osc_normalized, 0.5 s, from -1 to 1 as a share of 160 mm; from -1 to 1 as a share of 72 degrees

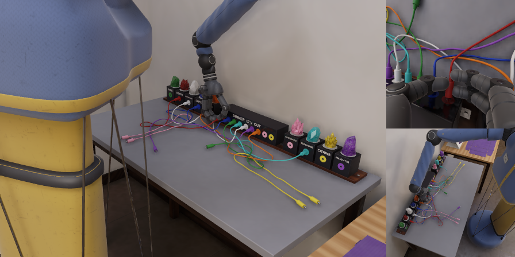R 742 -220 40, -22 -30 -93, 39 85 -36, 2, tips 0 -14 158, 15 9 161, -15 13 160. Base. Camera -837 -649 723, 86 30 -41, 34 -94 2

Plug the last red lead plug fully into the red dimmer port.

[-0.069, 0.025, -0.022, 0.009, 0.013, 0.053, 1.00, 0.000, 0.000, 0.000, 0.000, 0.000, 0.000, 0.000, 0.000, 0.000, 0.002, -0.001, 0.000]
